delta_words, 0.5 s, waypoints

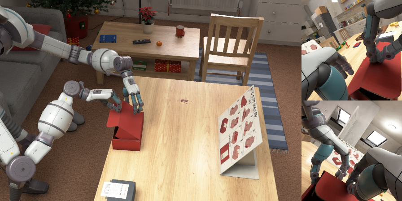R -156 1213 1373, 56 83 -5, 82 -56 -6, 0, tips 21 54 151, 30 66 154, 6 64 153. L -80 1260 1428, 3 94 -34, -56 29 77, 69, tips 21 -13 154, 30 -102 155, 5 -102 155. Base. Camera 2161, 1 64 76, 100 -2 0

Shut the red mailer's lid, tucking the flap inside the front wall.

R left 12 down 20 away 1 tipnear 1 tipright 7t501501499i500497499m500500499 L left 6 down 4 ccw 1 tipright 1 close 2t501498499i501500500 B500500500
